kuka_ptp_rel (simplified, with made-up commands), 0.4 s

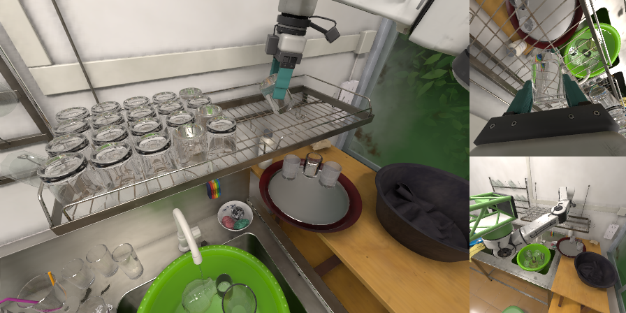R joints 32 105 -84 60 105 -97 -47, 991 -62 835, 5 11 -99, -97 22 -2, 59. Torso joints 611. Base. Head -15 38. Camera 526 172 1015, 76 -21 -62, -26 -97 0

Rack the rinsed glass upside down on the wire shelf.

PTP_REL {A1 0.36, A2 -3.24, A3 4.46, A4 -0.40, A5 3.56, A6 8.97, A7 7.02}
GRIP(49.3)
